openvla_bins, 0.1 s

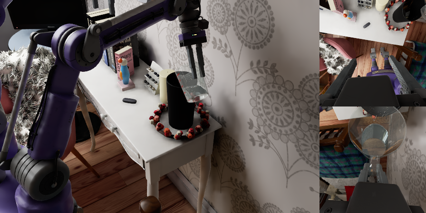R 128 -106 1020, 18 97 17, 94 -22 26, 17. L -194 -342 1063, 3 80 61, 73 40 -56, 80. Camera 852, -3 -79 -61

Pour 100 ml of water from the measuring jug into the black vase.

128 133 127 143 125 132 0 128 128 128 128 128 128 255
